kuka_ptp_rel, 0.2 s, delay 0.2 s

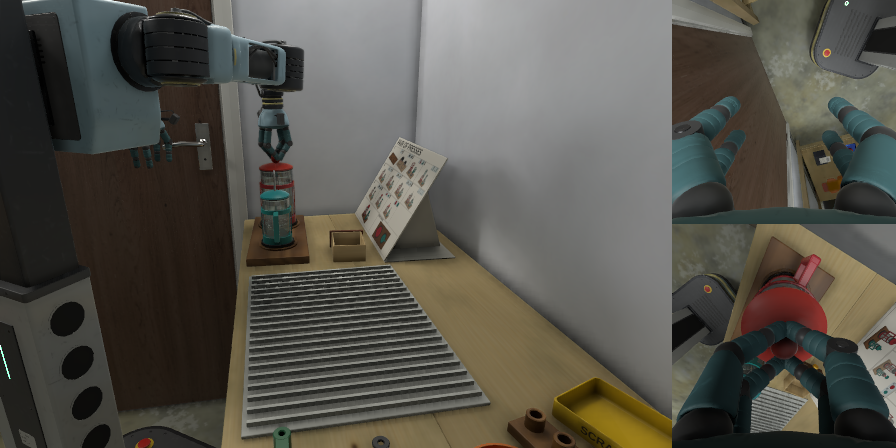R joints 86 10 -88 53 -94 89 -108, 586 -67 998, 0 0 -100, 87 -49 0, 0, tips 19 -3 130, 19 6 131, -19 5 130, -19 -4 130. L joints 83 62 -88 126 -96 89 -100, 382 204 999, 0 0 -100, -97 -26 0, 80, tips 19 48 131, 19 -48 131, -19 -48 131, -19 48 131. Torso joints 761. Base. Camera -474 -763 1201, 86 40 -32, 42 -91 -1

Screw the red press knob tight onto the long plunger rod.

R: PTP_REL {A1 -0.20, A2 0.23, A3 0.40, A4 0.22, A5 -0.27, A6 0.08, A7 24.23}
L: GRIP(80.4)
